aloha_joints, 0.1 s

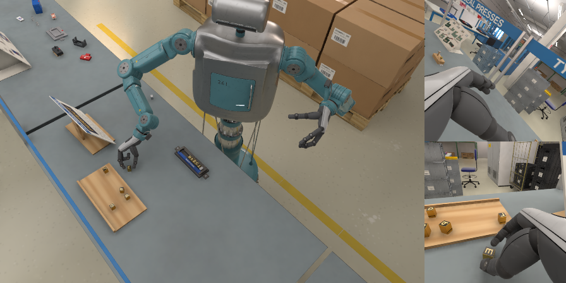R joints 24 58 -47 110 1 -71 140, 504 -376 26, 58 21 -79, 33 -94 0, 16, tips 15 25 124, 15 68 126, 6 44 67. L joints 2 52 36 139 78 -61 88, 417 281 384, 39 -89 -25, -90 -42 8, 96, tips 15 12 123, 21 -106 124, 4 -106 125. Torso joints 357. Base. Camera 1203 133 1251, -60 -12 -79, -23 97 3
[0.027, 0.916, 0.629, 2.422, 1.367, -1.065, 1.532, 1.00, 0.015, 0.012, 0.123, 0.021, -0.106, 0.124, 0.004, -0.106, 0.125, 0.424, 1.016, -0.825, 1.927, 0.021, -1.239, 2.437, 0.17, 0.015, 0.025, 0.124, 0.015, 0.068, 0.126, 0.006, 0.044, 0.067, 0.357, 0.000, 0.000, 0.000]

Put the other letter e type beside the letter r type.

[0.027, 0.916, 0.628, 2.422, 1.367, -1.065, 1.532, 1.00, 0.015, 0.012, 0.123, 0.021, -0.106, 0.124, 0.004, -0.106, 0.125, 0.424, 1.016, -0.825, 1.927, 0.021, -1.239, 2.437, 0.16, 0.015, 0.025, 0.124, 0.015, 0.068, 0.125, 0.006, 0.043, 0.072, 0.357, 0.000, 0.000, 0.000]
